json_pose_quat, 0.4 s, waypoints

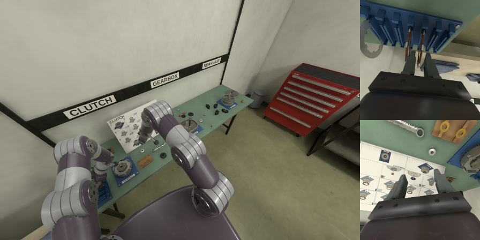R 583 -48 170, 44 11 -89, -60 78 -20, 69. L 454 313 96, -12 60 -79, -98 -18 1, 25. Base. Camera 15 -37 892, 61 -32 -72, -47 -88 0
{"right": {"position": [0.583, -0.048, 0.170], "rotation": [0.234, -0.335, 0.913, -0.023], "gripper": 0.069}, "left": {"position": [0.454, 0.313, 0.096], "rotation": [0.204, -0.725, 0.608, 0.252], "gripper": 0.025}, "base": [0.000, 0.000, 0.000]}

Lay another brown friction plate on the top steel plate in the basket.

{"right": {"position": [0.583, -0.048, 0.171]}, "left": {"rotation": [0.203, -0.727, 0.606, 0.252], "gripper": 0.000}}
